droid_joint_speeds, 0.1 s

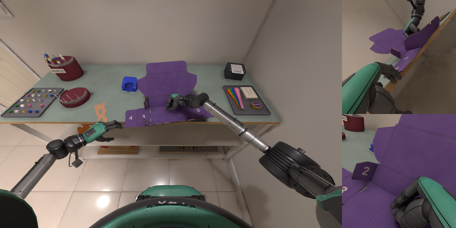R joints 41 25 -50 85 50 -40 26, 556 16 799, -5 48 -87, 93 33 13, 0, tips 15 38 121, 23 47 125, 5 46 122, -10 42 61, -22 40 55. L joints -18 41 8 96 120 -45 -92, 418 295 760, 40 -41 -82, -59 57 -57, 67, tips 15 -6 124, 24 -87 125, 6 -87 125, -10 -40 66, -21 -39 59. Torso joints 256. Base. Head 0 46. Camera 125 1 1302, 61 0 -79, 0 -100 0

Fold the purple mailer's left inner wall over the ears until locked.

[0.00, 0.00, 0.00, 0.00, 0.00, 0.00, 0.00, 1.00, 0.000, 0.000, 0.000, 0.000, 0.000, 0.000, 0.000, 0.000, 0.000, 0.000, 0.000, 0.000, 0.000, 0.000, 0.000, 0.04, -0.05, -0.10, 0.04, -0.08, 0.10, 0.03, 0.30, 0.000, 0.000, 0.000, 0.000, 0.000, 0.000, 0.000, 0.000, 0.000, 0.000, 0.000, 0.000, 0.000, 0.000, 0.000, 0.000, 0.000, 0.000, 0.00, 0.00, 0.00]
